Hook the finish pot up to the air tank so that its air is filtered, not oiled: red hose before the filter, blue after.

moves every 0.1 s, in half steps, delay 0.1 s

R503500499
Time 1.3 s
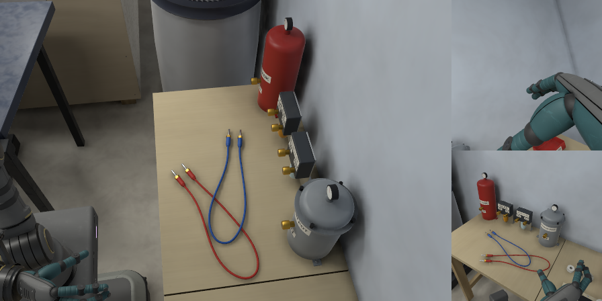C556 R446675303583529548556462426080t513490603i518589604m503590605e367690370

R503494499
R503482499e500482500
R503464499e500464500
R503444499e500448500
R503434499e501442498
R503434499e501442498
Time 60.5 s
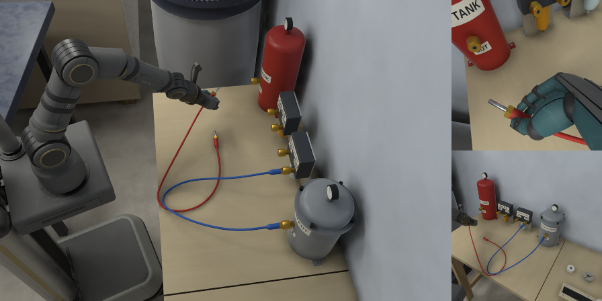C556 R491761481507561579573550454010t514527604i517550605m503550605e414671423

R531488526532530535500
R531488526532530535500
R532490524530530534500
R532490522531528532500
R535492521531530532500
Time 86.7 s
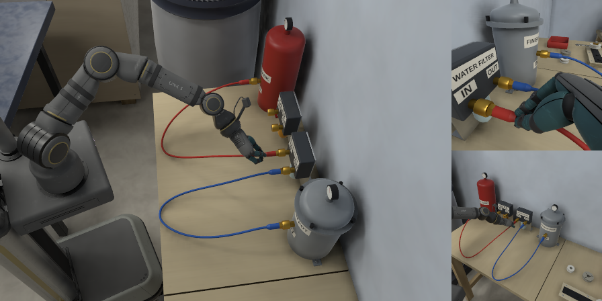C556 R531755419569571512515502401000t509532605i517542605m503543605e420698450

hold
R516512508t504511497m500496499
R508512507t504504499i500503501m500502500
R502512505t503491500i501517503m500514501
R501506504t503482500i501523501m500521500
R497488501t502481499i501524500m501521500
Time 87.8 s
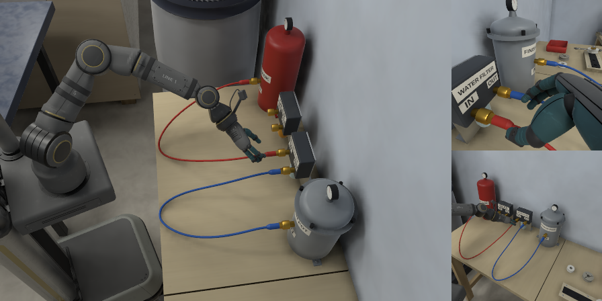C556 R527746419570571512516502401040t513514604i518567605m503566605e415692450

R416400486
R411404487
R422420487
R438438488
R460462492
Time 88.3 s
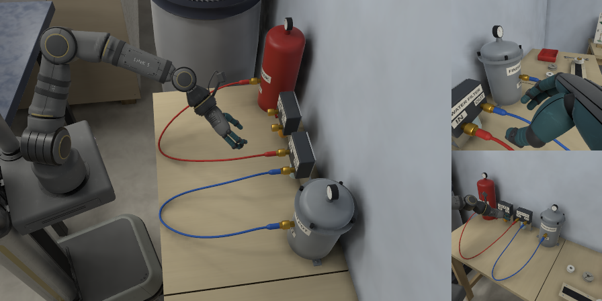C556 R512727417570571513516502401039t513513604i518565605m503566605e399678445

hold
hold
hold
hold
hold
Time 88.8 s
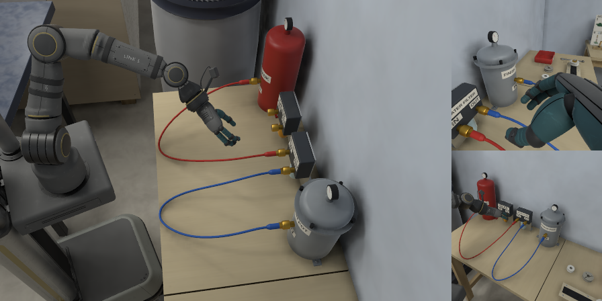C556 R508724416570571512516502401039t513513604i518565605m503566605e393675443

hold
hold
hold
hold
hold
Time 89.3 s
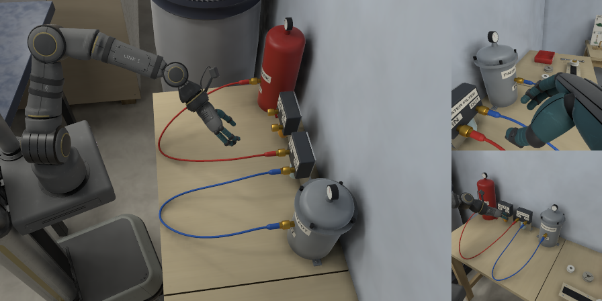C556 R508724416570571512516502401039t513513604i518565605m503566605e393675443

done
